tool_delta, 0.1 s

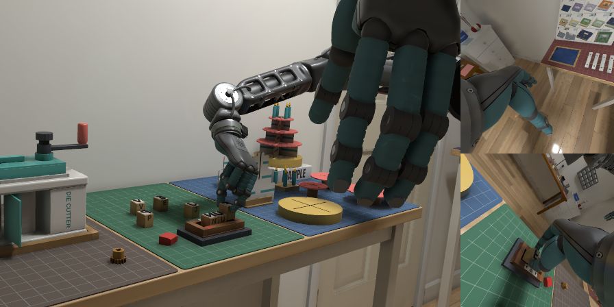R 18 301 1055, -27 94 -23, 65 0 -76, 14, tips 15 25 124, 16 62 126, 7 45 62, -10 43 56. L 74 52 361, -24 95 21, -2 -22 97, 96, tips 15 12 123, 21 -106 124, 4 -106 125, -13 -107 122. Base. Camera 362, 1 18 98, 100 -7 0

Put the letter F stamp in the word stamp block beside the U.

R502500505500500500486t501516496i501484495m500499501r500500500 L500500500 B500500500
